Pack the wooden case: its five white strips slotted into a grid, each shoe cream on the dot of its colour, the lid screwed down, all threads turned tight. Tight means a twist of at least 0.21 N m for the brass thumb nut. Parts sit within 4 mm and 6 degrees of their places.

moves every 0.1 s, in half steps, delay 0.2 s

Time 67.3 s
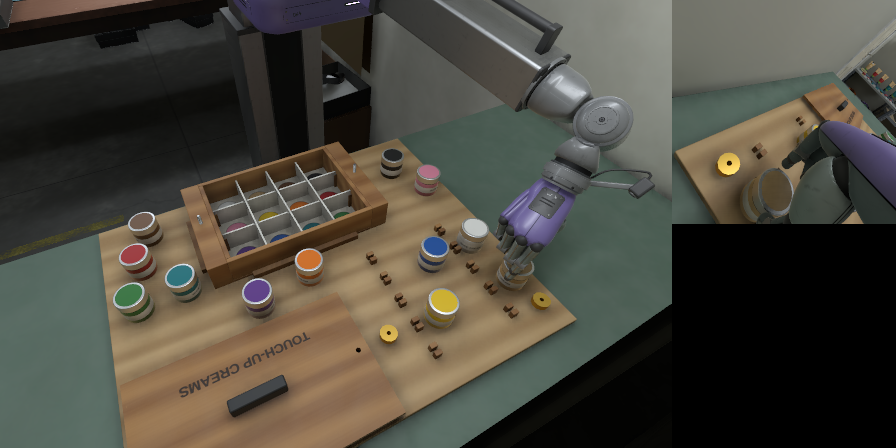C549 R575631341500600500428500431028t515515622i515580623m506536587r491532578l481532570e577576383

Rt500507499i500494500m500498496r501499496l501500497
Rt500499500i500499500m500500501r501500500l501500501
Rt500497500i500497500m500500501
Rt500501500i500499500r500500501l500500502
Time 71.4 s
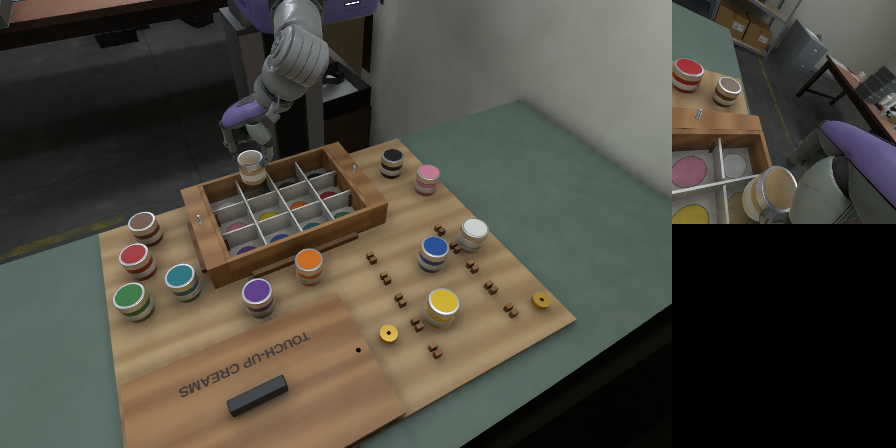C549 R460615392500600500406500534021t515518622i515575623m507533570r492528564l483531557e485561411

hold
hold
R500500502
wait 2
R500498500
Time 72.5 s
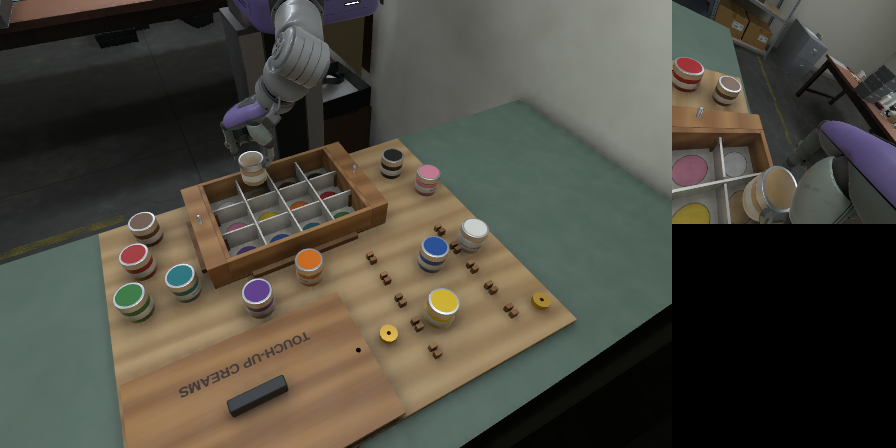C549 R460617391500600500406500533021t515518622i515575623m507533570r492528564l483531557e486564410

R500548500
R500530502
R498514502t500507499i500493500r500500499
R498504502t501500500i501500500r500500501
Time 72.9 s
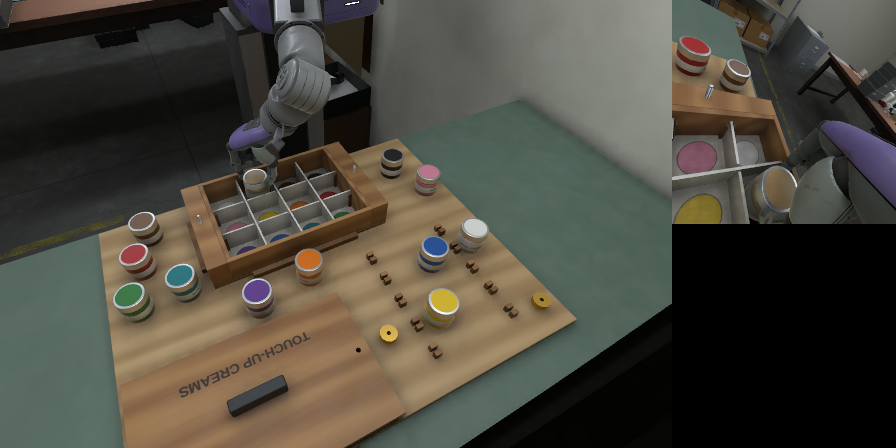C549 R460628391500600500406500533021t515518622i515575623m507533570r492528564l483531557e486573410

R498500500t500499500i500501500r499500500
Rt500499500r500500499
Rt500499500r500500499
Rt500499500i500501500
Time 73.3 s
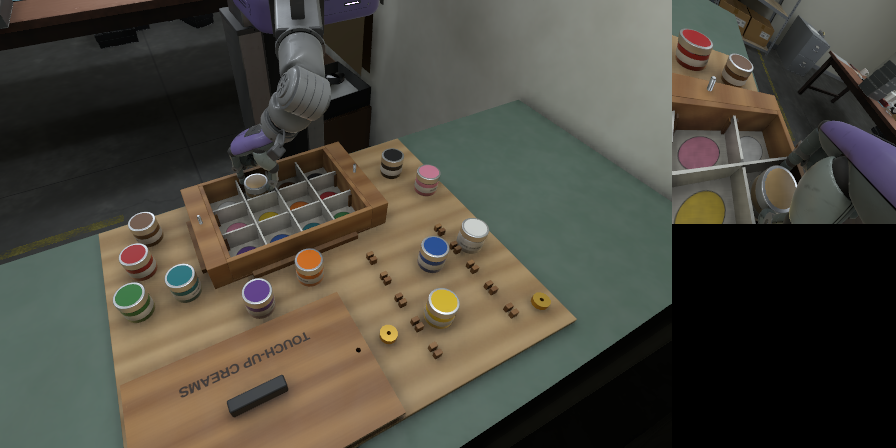C549 R460630391500600500406500533023t515517622i515577623m507533570r492528565l483531557e486573410

Rt500496500i500504500
Rt500497500
Ri500502500
R500498502t500498500
R500478502
R504454499t500497500i500502500m500500504r500500503l500500502
R529440491500498500500t500499500m500501510r500500505l500500504
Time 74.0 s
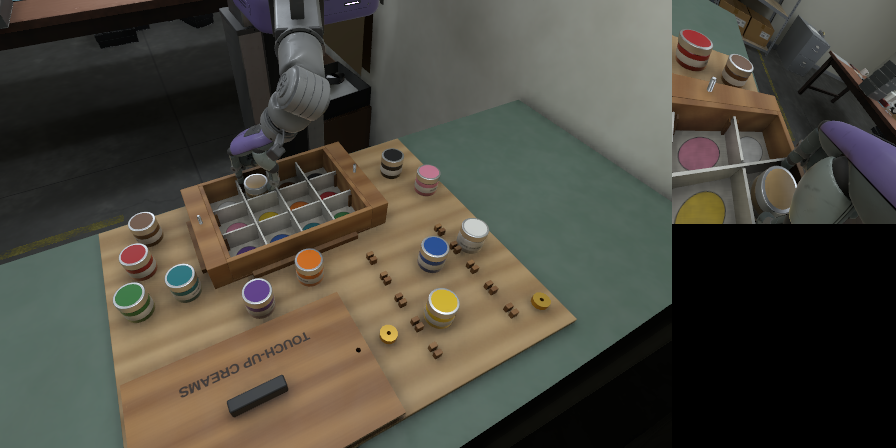C549 R460629391500600500406500533028t515513622i515580623m507533570r492528564l483531557e486572410

R560440482i500502500m500501511r500502508l500500509
R585460476500496500500m500502510r500501506l500500505
R600486471500496500500m500502507l500501508
R608498469500496500500m500503505r499501503l500501506
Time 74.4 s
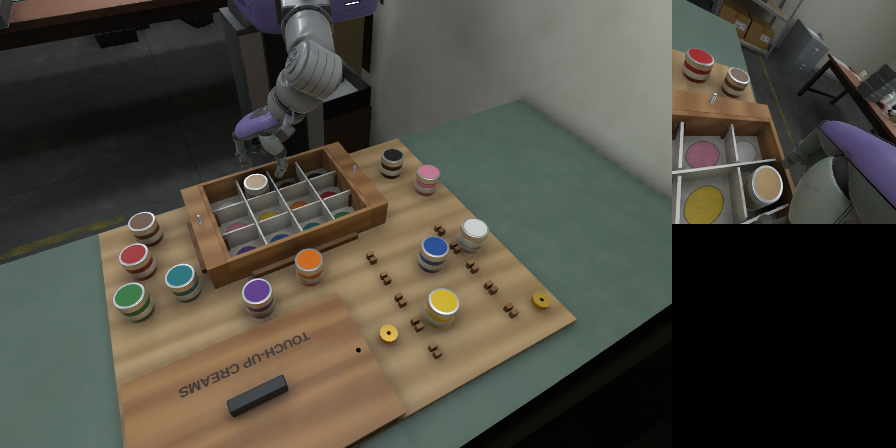C549 R469617389500600500405500532031t515512622i515583623m507533580r492529571l482531563e495563407

R610500469500494500500m500501503r499501503l500501502
R610502469500494498500m500501502r500501503l500501502
R608502469502496498500r500501502l500501502
R606500470502496498500r500501502
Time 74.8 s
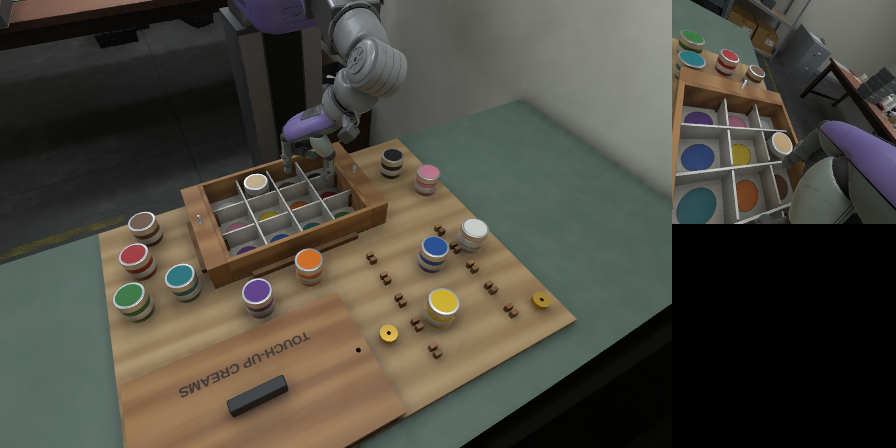C549 R492616382499600500404499529032t515512622i515583623m507536586r491530576l482532568e515563401

R606500470500494498500
R606500470500494498500l500500501
R606500470500496498500
R606500470500496498500
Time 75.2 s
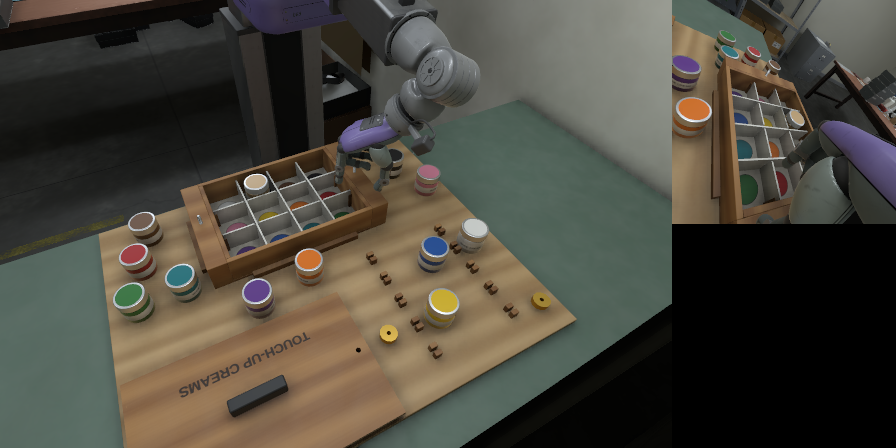C549 R515617375499600500403499525032t515512622i515583623m507536586r491531578l482533570e536563393

R604500470500494498500
R606500470500494498500
R606500470500496498500l501500501
R602508470500496498500
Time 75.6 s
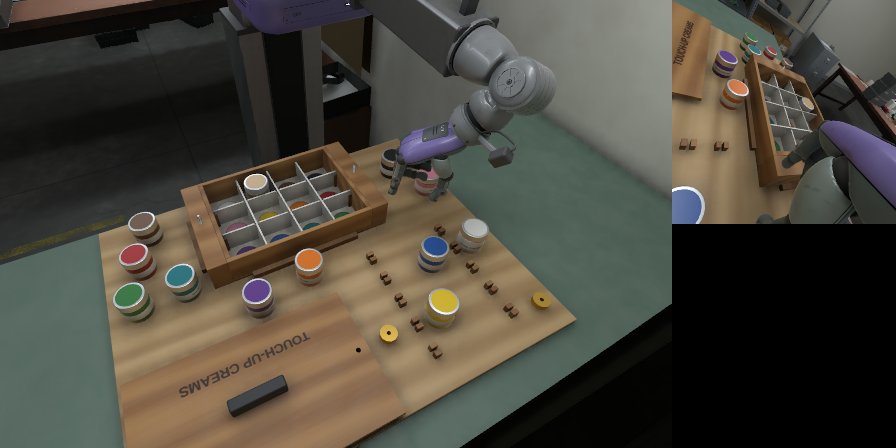C549 R539617368499600500402499522032t515512622i515583623m507536586r491531578l482532570e557564386

R592518473500496498500
R560530484500496498500
R525538494
R504526499
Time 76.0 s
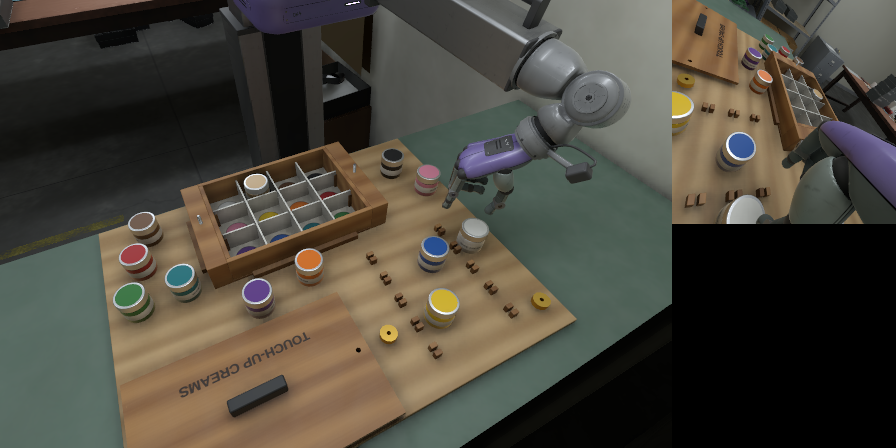C549 R560620362500600500402499519032t515512622i515583623m507536586r491532579l482532570e574568380

R498508500
hold
R498498500
hold
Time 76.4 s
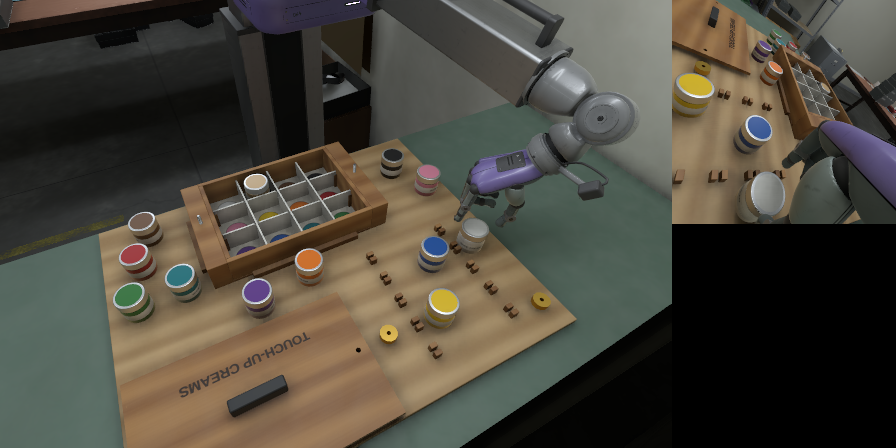C549 R562625361500600500402500518032t515512622i515583623m507536586r491532579l482532570e575571380

hold
R496496501
hold
R496496501
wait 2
R496512501
R496524501t500502500
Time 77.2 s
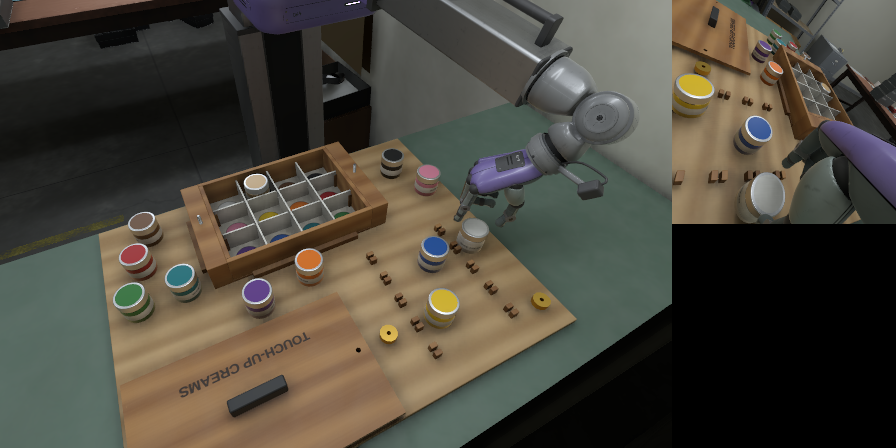C549 R562625361500600500402500518032t515512622i515583623m507536586r491532579l482532570e575571380

R498526500t500504500i500497500
R498524502
R497514503
Rt500502500i500499500r500500499
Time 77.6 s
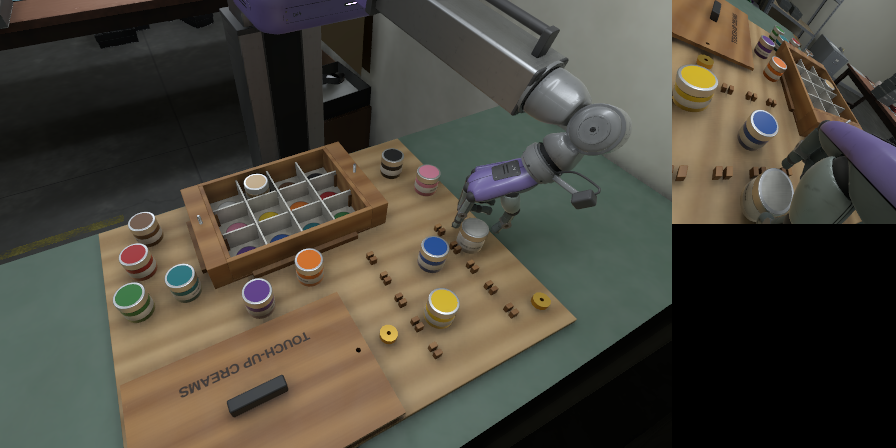C549 R562631361500600500402500518028t515515622i515580623m507536587r491532579l482532570e575576380

Rt500506499i500494500m500499497r500499496l501500498
Rt500499500i500498500m499500500r500500499l500500501
Rt500496500i500497500l500500501
R498498500t499500500i500499500
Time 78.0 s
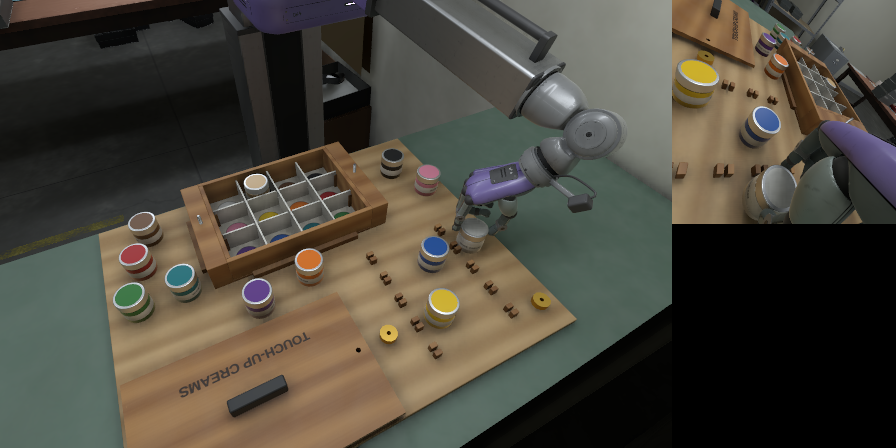C549 R562631361500600500402500518024t515517622i515577623m507536585r492531577l482532569e575576380

Rt500508499i500493500m500500498r500499497l501500498
Rt501513498i501489499m501498496r500499496l502499496
Rt501513498i501488499m501498496r500499496
R498496500t501515497i501486498m500498496r500499496l502499496
